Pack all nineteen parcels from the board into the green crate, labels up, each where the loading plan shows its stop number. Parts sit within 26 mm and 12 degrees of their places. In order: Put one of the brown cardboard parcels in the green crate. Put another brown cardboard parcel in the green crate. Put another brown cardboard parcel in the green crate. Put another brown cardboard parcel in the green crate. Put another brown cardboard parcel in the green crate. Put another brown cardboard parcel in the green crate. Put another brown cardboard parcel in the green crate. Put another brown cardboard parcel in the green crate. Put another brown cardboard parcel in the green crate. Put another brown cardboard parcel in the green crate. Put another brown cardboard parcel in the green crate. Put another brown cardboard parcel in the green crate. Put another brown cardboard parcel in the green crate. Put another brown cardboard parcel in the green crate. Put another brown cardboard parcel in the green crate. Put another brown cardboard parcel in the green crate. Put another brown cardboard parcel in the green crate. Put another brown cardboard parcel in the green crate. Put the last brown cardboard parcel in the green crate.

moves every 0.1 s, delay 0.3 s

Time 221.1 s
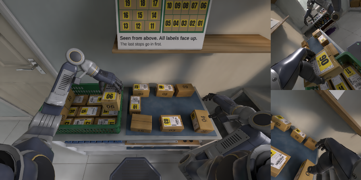C550 R595616320500597525500475597076t515502624i521592625m504592625r487593622l472594607e559632255 L465608340501600500400501501083t515503625i521405626m504404625r487404622l473409608e406601291 E500550

L490504517
L485510528
L482516535501499500500
L481524535
L483532530
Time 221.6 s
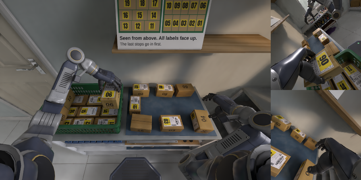C550 R595616320500597525500475597076t515502624i521592625m504592625r487593622l472594607e559632255 L461611348501600500400501501083t515503625i521405626m504404625r487404622l473409608e407599293 E500550

L488539521
L493542513e505506498
L497538506e503507496
L498529501
L500516499
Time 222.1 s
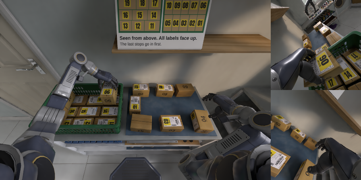C550 R595616320500597525500475597076t515502624i521592625m504592625r487593622l472594607e559632255 L454630362501600500400501500083t515503625i521405626m504404625r487404622l473409608e409599295 E500550

hold
hold
hold
hold
hold
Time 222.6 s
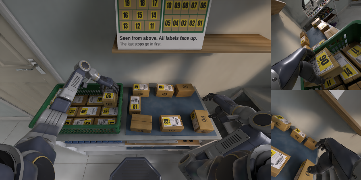C550 R595616320500597525500475597076t515502624i521592625m504592625r487593622l472594607e559632255 L453638363501600500400501500083t515503625i521405626m504404625r487404622l473409608e410601294 E500550

L499498499
hold
hold
L500498499
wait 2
L500504502
L500510505499500500500
L500514503
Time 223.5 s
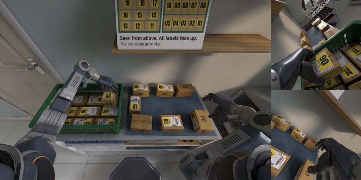C550 R595616320500597525500475597076t515502624i521592625m504592625r487593622l472594607e559632255 L453638363501600500400501500083t515503625i521405626m504404625r487404622l473409608e410601294 E500550

L500516500
L500514499
L500509499
hold
hold
